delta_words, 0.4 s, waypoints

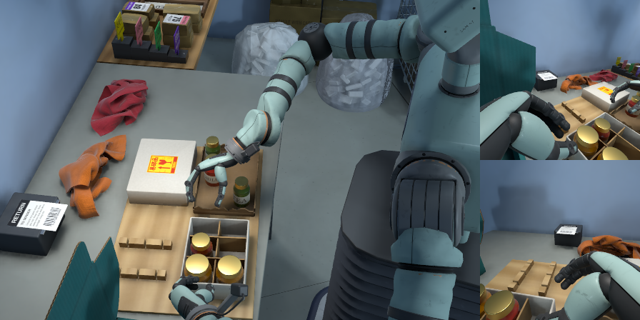R -84 917 771, -17 69 -70, -97 0 23, 46, tips 13 10 105, 18 68 105, 3 69 106. L -76 858 518, 27 64 72, 94 -1 -35, 14, tips 13 -26 105, 18 -53 105, 4 -53 106. Base. Camera 1037, 0 72 70, 100 1 0

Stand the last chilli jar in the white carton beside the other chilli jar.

R right 12 down 1 away 155 tipnear 2 cw 6 open 1t500499500i500501500m500501500 L right 0 open 1t500500500i500500500m500500500 B500500500
